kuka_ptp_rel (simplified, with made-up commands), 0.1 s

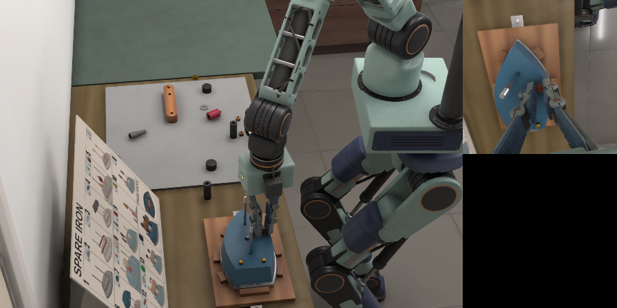R joints -38 34 16 103 -13 45 135, 340 379 868, 0 -1 -100, -96 -29 0, 12. Torso joints 321. Base. Camera 420 1418 1988, -1 -75 -66, -100 1 1

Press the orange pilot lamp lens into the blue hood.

PTP_REL {A1 -0.06, A2 0.17, A3 -0.06, A4 0.01, A5 -0.05, A6 -0.17, A7 0.05}
GRIP(0.1)
